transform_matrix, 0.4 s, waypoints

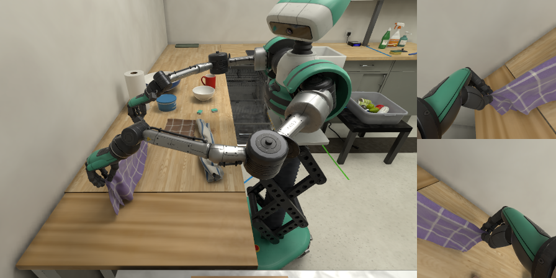R 672 12 1066, 15 0 -99, 99 1 15, 0, tips 13 39 124, 22 52 126, 4 51 126, -12 47 122, -27 48 109. L 672 363 1068, 17 -1 -99, -99 -1 -17, 0, tips 14 -35 125, 22 -48 125, 4 -50 125, -12 -47 122, -28 -49 109. Base. Camera 337 856 1557, 2 -82 -57, -100 -2 -1
right matrix: -0.012 0.988 0.153 0.672 1.000 0.013 -0.004 0.012 -0.006 0.153 -0.988 1.066; gripper: 0.000; thumb: 0.013 0.039 0.124; index: 0.022 0.052 0.126; middle: 0.004 0.051 0.126; ring: -0.012 0.047 0.122; little: -0.027 0.048 0.109
left matrix: 0.011 -0.986 0.167 0.672 -1.000 -0.012 -0.006 0.363 0.008 -0.167 -0.986 1.068; gripper: 0.000; thumb: 0.014 -0.035 0.125; index: 0.022 -0.048 0.125; middle: 0.004 -0.050 0.125; ring: -0.012 -0.047 0.122; little: -0.028 -0.049 0.109
base: 0.000 0.000 0.000

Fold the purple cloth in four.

right matrix: -0.011 0.982 0.188 0.676 1.000 0.012 -0.005 0.012 -0.007 0.188 -0.982 1.106; thumb: 0.017 0.058 0.116; index: 0.020 0.039 0.121; middle: 0.005 0.045 0.123
left matrix: 0.009 -0.979 0.202 0.672 -1.000 -0.011 -0.011 0.364 0.013 -0.201 -0.979 1.108; gripper: 0.001; thumb: 0.017 -0.058 0.116; index: 0.019 -0.037 0.120; middle: 0.004 -0.044 0.122
